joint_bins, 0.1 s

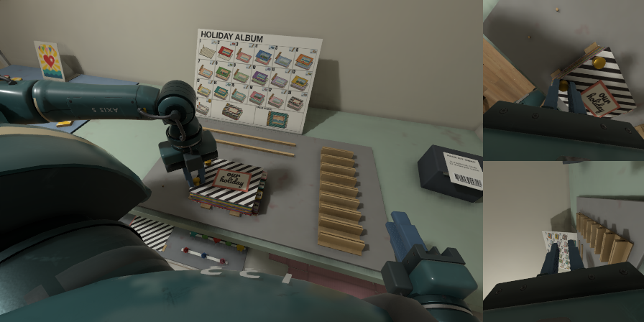R joints 30 49 -75 144 145 63 -22, 390 -68 140, 90 41 -13, -7 -16 -98, 18. L joints 54 87 -63 135 -97 85 108, 298 328 70, 0 0 -100, 86 -50 0, 18. Torso joints 343. Base. Head 36 46. Camera 95 47 472, 57 41 -72, 58 -81 0

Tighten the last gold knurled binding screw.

128 128 128 128 128 128 128 43 127 128 129 128 128 128 88 0 128 128 128 128 128 128
